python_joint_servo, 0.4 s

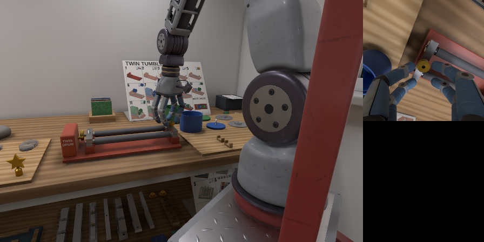R joints 17 15 129 2 33 -106, 693 -115 81, 7 0 -100, 4 100 0, 30, tips 18 -23 147, 18 23 147, -18 22 146, -18 -22 147. Torso joints 382. Base. Camera 205 420 290, 60 -75 -28, -78 -63 3
arm.servo_j([0.292, 0.259, 2.253, 0.037, 0.568, -1.852])
arm.gripper.move(0.030)
arm.move_thumb(0.018, -0.023, 0.147)
arm.move_index(0.018, 0.023, 0.147)
arm.move_middle(-0.018, 0.022, 0.146)
arm.move_ring(-0.018, -0.022, 0.147)
torso.move(0.382)
base.move(0.000, 0.000, 0.000)

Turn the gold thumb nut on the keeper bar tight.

arm.servo_j([0.287, 0.260, 2.252, 0.093, 0.596, -2.576])
arm.move_index(0.018, 0.024, 0.147)
arm.move_ring(-0.018, -0.022, 0.146)
